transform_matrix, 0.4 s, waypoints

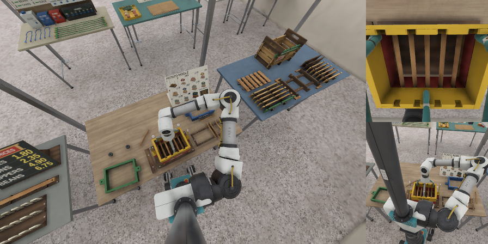R 380 6 152, -1 1 -100, -33 -94 -1, 175, tips 0 -102 196, 91 53 195, -74 41 202. Base. Camera 97 -22 1052, 42 -11 -90, -26 -97 0
matrix: 0.945 -0.328 -0.007 0.380 -0.328 -0.945 0.014 0.006 -0.011 -0.011 -1.000 0.152; gripper: 0.175; thumb: 0.000 -0.102 0.196; index: 0.091 0.053 0.195; middle: -0.074 0.041 0.202
base: 0.000 0.000 0.000

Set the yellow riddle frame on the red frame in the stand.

matrix: 0.948 -0.317 -0.006 0.381 -0.317 -0.948 0.018 0.006 -0.012 -0.016 -1.000 0.154; gripper: 0.155; thumb: 0.000 -0.087 0.199; index: 0.077 0.044 0.199; middle: -0.063 0.036 0.199
